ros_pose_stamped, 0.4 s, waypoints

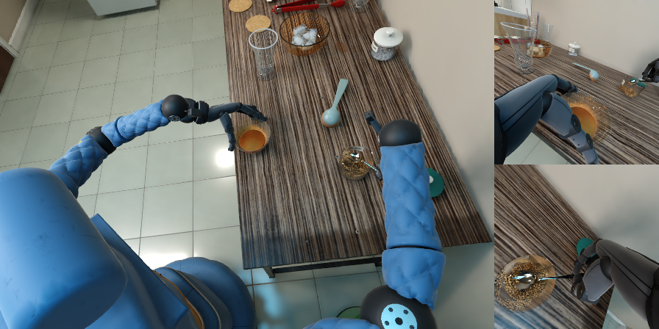R 733 -295 63, -23 13 -96, 75 -60 -26, 0, tips 16 37 107, 24 50 109, 6 44 69, -13 41 61. L 640 82 49, 0 -77 -64, -100 0 -1, 96, tips 17 29 112, 29 -106 124, 6 -105 125, -17 -101 121. Camera 345 -272 741, 27 37 -89, 64 -76 -13
right_pose: {position: {x: 0.7326, y: -0.2952, z: 0.0628}, orientation: {x: -0.892, y: -0.431, z: 0.078, w: 0.110}}
right_gripper: {position: 0.0000}
right_thumb: {thumb_x: 0.0160, thumb_y: 0.0368, thumb_z: 0.1075}
right_index: {index_x: 0.0242, index_y: 0.0505, index_z: 0.1088}
right_middle: {middle_x: 0.0056, middle_y: 0.0444, middle_z: 0.0693}
right_ring: {ring_x: -0.0133, ring_y: 0.0413, ring_z: 0.0611}
left_pose: {position: {x: 0.6401, y: 0.0817, z: 0.0489}, orientation: {x: 0.639, y: -0.641, z: 0.303, w: 0.299}}
left_gripper: {position: 0.0960}
left_thumb: {thumb_x: 0.0172, thumb_y: 0.0289, thumb_z: 0.1120}
left_index: {index_x: 0.0290, index_y: -0.1055, index_z: 0.1237}
left_middle: {middle_x: 0.0056, middle_y: -0.1054, middle_z: 0.1248}
left_ring: {ring_x: -0.0174, ring_y: -0.1008, ring_z: 0.1212}

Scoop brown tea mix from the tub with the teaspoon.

right_pose: {position: {x: 0.7337, y: -0.2925, z: 0.0780}, orientation: {x: -0.861, y: -0.463, z: 0.030, w: 0.209}}
right_thumb: {thumb_x: 0.0175, thumb_y: 0.0403, thumb_z: 0.1060}
right_index: {index_x: 0.0243, index_y: 0.0469, index_z: 0.1066}
right_middle: {middle_x: 0.0056, middle_y: 0.0444, middle_z: 0.0694}
right_ring: {ring_x: -0.0135, ring_y: 0.0413, ring_z: 0.0606}
left_pose: {position: {x: 0.6398, y: 0.0810, z: 0.0455}, orientation: {x: 0.639, y: -0.641, z: 0.303, w: 0.299}}
left_thumb: {thumb_x: 0.0161, thumb_y: 0.0249, thumb_z: 0.1139}
left_index: {index_x: 0.0291, index_y: -0.1013, index_z: 0.1251}
left_ring: {ring_x: -0.0176, ring_y: -0.1014, ring_z: 0.1213}
